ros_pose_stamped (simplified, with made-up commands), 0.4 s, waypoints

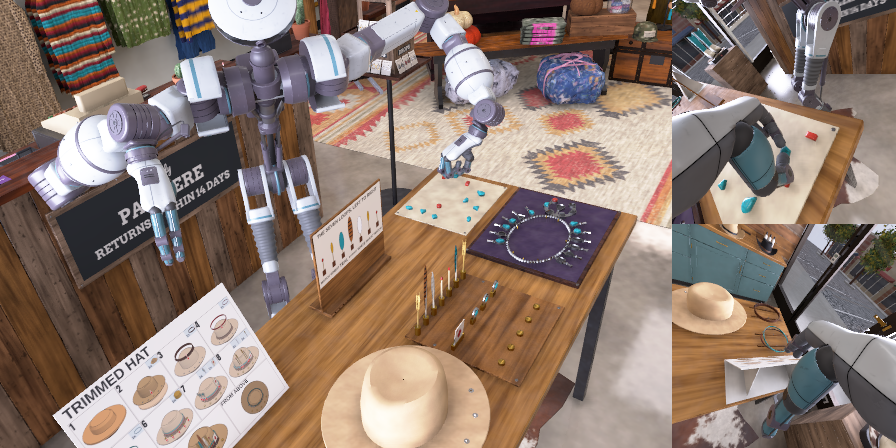R 719 -325 389, 0 0 -100, 100 0 0, 119, tips 21 -14 152, 30 130 154, 6 130 155. L 191 592 29, 0 4 -100, -6 100 4, 2, tips 24 -41 133, 27 -73 136, 9 -55 85. Base. Camera 1797 -196 1067, -81 17 -56, 27 96 -10
right_pose: {position: {x: 0.7191, y: -0.3248, z: 0.3893}, orientation: {x: 0.707, y: 0.708, z: -0.001, w: 0.001}}
right_gripper: {position: 0.1190}
right_thumb: {thumb_x: 0.0213, thumb_y: -0.0136, thumb_z: 0.1519}
right_index: {index_x: 0.0299, index_y: 0.1296, index_z: 0.1536}
right_middle: {middle_x: 0.0057, middle_y: 0.1303, middle_z: 0.1545}
left_pose: {position: {x: 0.1915, y: 0.5924, z: 0.0288}, orientation: {x: 0.028, y: -0.999, z: -0.020, w: 0.000}}
left_gripper: {position: 0.0023}
left_thumb: {thumb_x: 0.0244, thumb_y: -0.0411, thumb_z: 0.1332}
left_index: {index_x: 0.0272, index_y: -0.0730, index_z: 0.1358}
left_middle: {middle_x: 0.0090, middle_y: -0.0546, middle_z: 0.0849}
base: {forward: 0.0000, left: 0.0000, turn_left: 0.000}

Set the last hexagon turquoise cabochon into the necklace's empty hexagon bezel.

right_pose: {position: {x: 0.7196, y: -0.3248, z: 0.3885}, orientation: {x: 0.707, y: 0.707, z: -0.001, w: 0.000}}
right_thumb: {thumb_x: 0.0212, thumb_y: -0.0135, thumb_z: 0.1519}
left_pose: {position: {x: 0.3516, y: 0.5883, z: 0.0416}, orientation: {x: 0.106, y: -0.994, z: -0.020, w: 0.001}}
left_gripper: {position: 0.0000}
left_thumb: {thumb_x: 0.0249, thumb_y: -0.0441, thumb_z: 0.1321}
left_index: {index_x: 0.0272, index_y: -0.0706, index_z: 0.1347}
left_middle: {middle_x: 0.0089, middle_y: -0.0546, middle_z: 0.0851}
base: {forward: 0.0000, left: -0.0001, turn_left: 0.000}
